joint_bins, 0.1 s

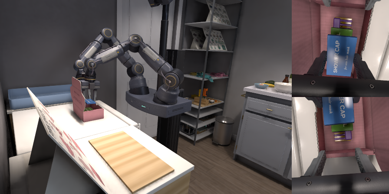R joints 8 35 0 99 0 45 -94, 483 -200 927, 3 34 -94, 100 -7 0, 60. L joints -65 71 -54 76 37 60 -81, 493 -96 944, 8 -1 -100, -99 7 -8, 54. Torso joints 546. Base. Camera 906 921 1271, -63 -73 -27, -77 64 5

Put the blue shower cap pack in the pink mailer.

128 128 128 128 128 128 128 139 131 132 132 128 130 122 127 116 128 128 128 128
